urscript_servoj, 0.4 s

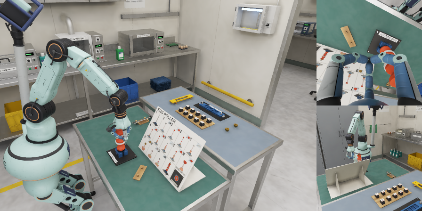R joints 45 17 111 9 44 -133, 311 -315 186, 2 -1 -100, 15 99 -1, 8, tips 0 -12 132, 10 6 132, -10 6 132. Torso joints 262. Base. Camera -50 -1179 902, 49 72 -48, 83 -56 1
servoj([0.7839, 0.3053, 1.9389, 0.1658, 0.7744, -2.3182])
rq_move(241)
set_thumb([0.000, -0.012, 0.132])
set_index([0.010, 0.006, 0.132])
set_middle([-0.010, 0.006, 0.132])
set_torso([0.262])
set_base([0.000, 0.000, 0.0000])

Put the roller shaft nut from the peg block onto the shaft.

servoj([0.7197, 0.1505, 1.9066, 0.1281, 0.9644, -2.7454])
rq_move(255)
set_thumb([0.000, -0.010, 0.130])
set_index([0.007, 0.004, 0.129])
set_middle([-0.005, 0.003, 0.129])
